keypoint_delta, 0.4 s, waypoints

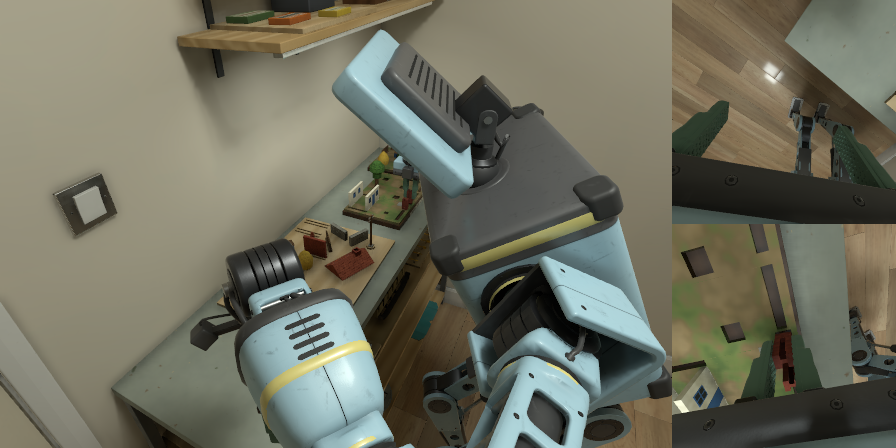R 220 682 1180, 0 100 0, 87 0 -50, 18. L -88 497 332, 1 100 0, 9 0 100, 110. Base. Camera 741, -2 56 83, 100 4 0

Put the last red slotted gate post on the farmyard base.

R500510500510499494492499505 B500500500
